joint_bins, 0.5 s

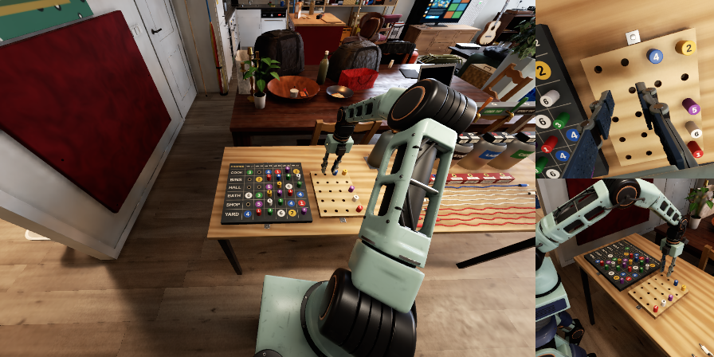R joints 22 54 24 77 -24 54 -1, 621 -78 903, -1 0 -100, 15 -99 0, 36. Torso joints 403. Base. Camera -3 144 1535, 64 8 -77, 12 -99 0

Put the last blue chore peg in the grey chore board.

131 166 123 72 127 143 104 66 128 128 128 128
